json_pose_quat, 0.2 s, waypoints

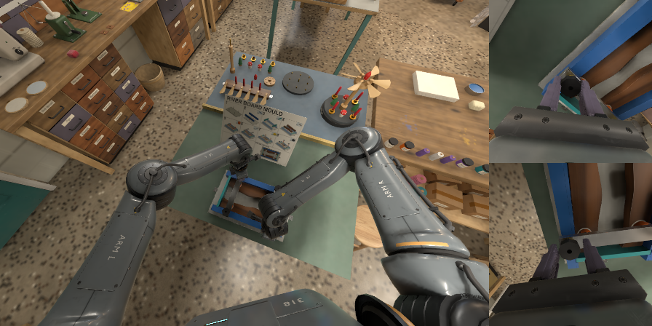R 215 -116 922, 0 0 -100, 87 -49 0, 45. L 481 -44 921, 0 0 -100, -100 -9 0, 36. Base. Head -12 67. Camera 217 -12 1706, 38 -8 -92, -20 -98 0
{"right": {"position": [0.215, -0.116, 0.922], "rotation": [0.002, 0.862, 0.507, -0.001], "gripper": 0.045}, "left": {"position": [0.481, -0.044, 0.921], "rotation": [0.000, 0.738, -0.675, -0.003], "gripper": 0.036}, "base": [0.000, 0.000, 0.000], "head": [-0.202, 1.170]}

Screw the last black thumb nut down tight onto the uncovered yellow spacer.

{"right": {"position": [0.215, -0.115, 0.922], "rotation": [0.002, 0.717, 0.697, -0.001]}, "left": {"position": [0.482, -0.044, 0.922], "rotation": [0.000, 0.736, -0.677, -0.002], "gripper": 0.026}}
